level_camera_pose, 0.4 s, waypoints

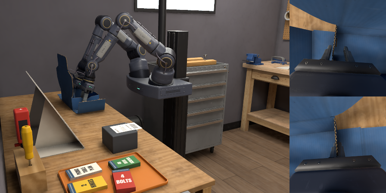R -485 475 1721, -41 89 -22, -48 0 88, 2. L -365 451 1520, -30 94 -16, -50 -1 87, 40. Base. Camera 494, 0 26 96, 100 -1 0
R379619680459589478452500588002 L409613630470594484450499587040 B500500500

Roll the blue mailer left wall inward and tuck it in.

R379621680460589478451500587000 L408615628464591479450500587000
